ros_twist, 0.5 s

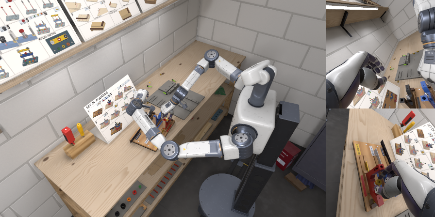R 549 -47 93, 0 0 -100, 74 68 0, 9, tips 16 30 124, 15 64 125, 6 43 74, -10 40 66, -21 39 59. L 684 -19 264, 10 -57 -82, -14 80 -58, 18, tips 15 -31 124, 21 -64 125, 4 -63 125, -12 -64 122, -27 -66 110. Base. Camera 172 970 1253, 26 -67 -70, -93 -36 -1

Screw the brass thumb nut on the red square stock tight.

right_twist: {linear: {x: 0.001, y: 0.000, z: 0.001}, angular: {x: -0.01, y: 0.00, z: -1.89}}
right_gripper: {position: 0.000}
right_thumb: {thumb_x: 0.000, thumb_y: 0.012, thumb_z: -0.004}
right_index: {index_x: 0.002, index_y: -0.013, index_z: -0.004}
right_middle: {middle_x: -0.001, middle_y: 0.000, middle_z: -0.009}
right_ring: {ring_x: 0.000, ring_y: 0.000, ring_z: -0.008}
right_little: {little_x: 0.002, little_y: 0.000, little_z: -0.008}
left_twist: {linear: {x: 0.000, y: 0.000, z: 0.000}, angular: {x: 0.00, y: 0.00, z: 0.00}}
left_gripper: {position: 0.018}
left_thumb: {thumb_x: 0.000, thumb_y: 0.000, thumb_z: 0.000}
left_index: {index_x: 0.000, index_y: 0.000, index_z: 0.000}
left_middle: {middle_x: 0.000, middle_y: 0.000, middle_z: 0.000}
left_ring: {ring_x: 0.000, ring_y: 0.000, ring_z: 0.000}
left_little: {little_x: 0.000, little_y: 0.000, little_z: 0.000}
cmd_vel: {linear: {x: 0.000, y: 0.000}, angular: {z: 0.000}}
